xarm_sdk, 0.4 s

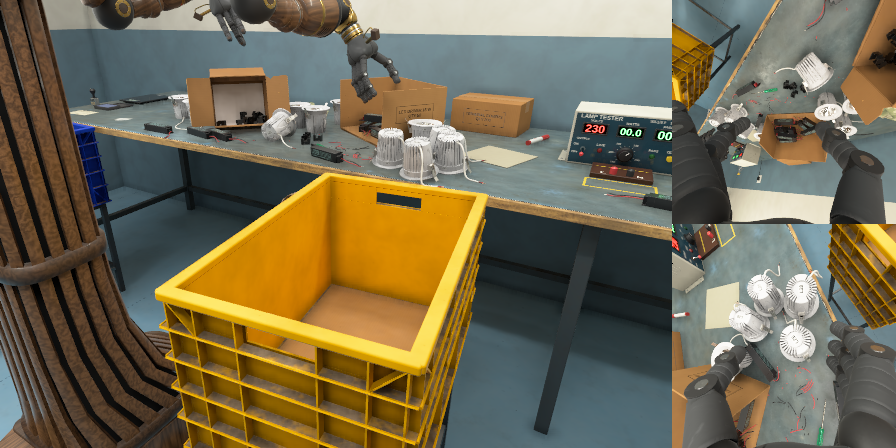R 691 -392 994, 8 -57 -82, -92 28 -29, 97, tips 0 -55 147, 23 60 148, 0 60 148, -23 60 148. L 678 106 1102, 20 -40 -90, 79 61 -10, 76, tips 0 47 145, 23 -103 129, 0 -47 147, -23 -103 129. Camera -514 -956 1172, 78 47 -42, 51 -86 0
right.set_servo_cartesian([691.5, -391.5, 993.6, -160.6, -29.8, -117.1])
right.set_gripper_position(656)
right.move_thumb(0.0, -55.2, 146.7)
right.move_index(23.0, 59.8, 147.9)
right.move_middle(0.0, 59.8, 147.9)
right.move_ring(-23.0, 59.8, 147.9)
left.set_servo_cartesian([678.1, 106.3, 1102.1, -173.9, 25.7, 130.2])
left.set_gripper_position(513)
left.move_thumb(0.0, 46.6, 145.4)
left.move_index(23.0, -103.0, 128.9)
left.move_middle(0.0, -47.1, 146.6)
left.move_ring(-23.0, -103.0, 128.9)

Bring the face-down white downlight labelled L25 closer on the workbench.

right.set_servo_cartesian([701.0, -373.3, 1005.6, -163.9, -36.8, -109.6])
right.set_gripper_position(679)
right.move_thumb(0.0, -59.6, 146.0)
right.move_index(23.0, 60.1, 147.3)
right.move_middle(0.0, 60.1, 147.3)
right.move_ring(-23.0, 60.2, 147.3)
left.set_servo_cartesian([671.7, 84.0, 1111.2, -182.9, 22.4, 102.2])
left.set_gripper_position(419)
left.move_thumb(0.0, 40.3, 145.4)
left.move_index(23.0, -102.1, 129.3)
left.move_middle(0.0, -39.0, 146.6)
left.move_ring(-23.0, -102.1, 129.3)
